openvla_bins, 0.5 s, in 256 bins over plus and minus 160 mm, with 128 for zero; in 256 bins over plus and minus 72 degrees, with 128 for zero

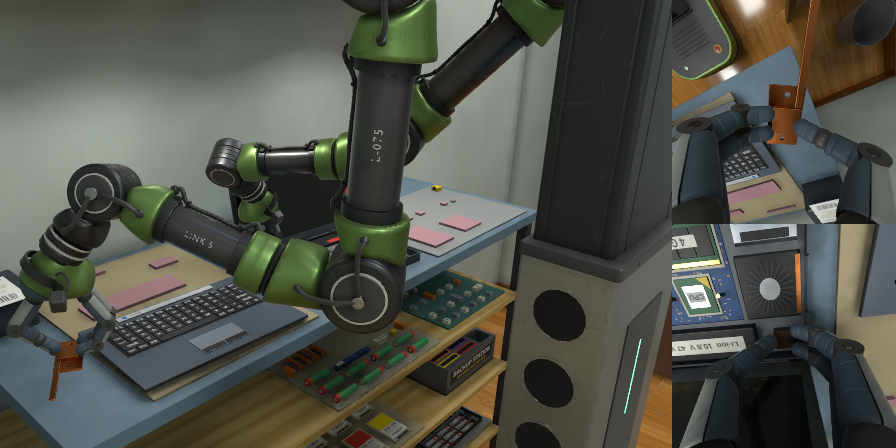R -165 72 1370, -1 93 36, -73 24 -64, 14, tips 0 -16 146, 12 15 147, -12 15 147. L -363 174 861, -2 93 36, -96 9 -28, 19, tips 0 18 129, 12 -17 131, -12 -17 131. Base. Camera 1441, 2 -93 -36

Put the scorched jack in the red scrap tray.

128 129 128 128 128 128 24 128 129 128 128 127 127 128 128 128 128 128 128 128 128 128 8 128 128 128 128 128 128 128 128 128 128 128 128
